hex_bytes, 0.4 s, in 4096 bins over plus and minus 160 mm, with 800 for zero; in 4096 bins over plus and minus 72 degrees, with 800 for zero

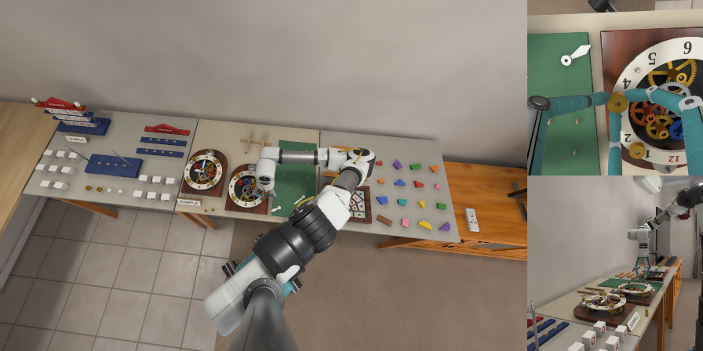R 4 1122 368, 0 100 0, -78 0 62, 19, tips 0 -13 199, 16 10 200, -13 8 199. Base. Head -39 67. Camera 1228, 0 92 39, 100 0 0

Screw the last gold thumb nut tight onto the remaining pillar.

9228A98448008016CEF9B8007F280680080080080780C7FC800800800800800
